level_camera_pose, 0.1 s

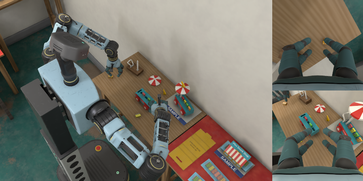R 96 1424 922, -5 64 76, 100 0 6, 26, tips 19 -21 131, 19 21 131, -19 21 131, -19 -21 131. L -157 1516 1226, 2 100 -3, -99 2 12, 32, tips 19 24 131, 19 -24 131, -19 -24 131, -19 24 131. Base. Camera 1578, -1 81 58, 100 2 0
R524856481495564576600500506026t500500500i500500500m500500500r500500500 L461879557502600497401502512032t500500500i500500500m500500500r500500500 B500500500

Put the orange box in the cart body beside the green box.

Rt500501500 L459880558499600500423500564032r500501500
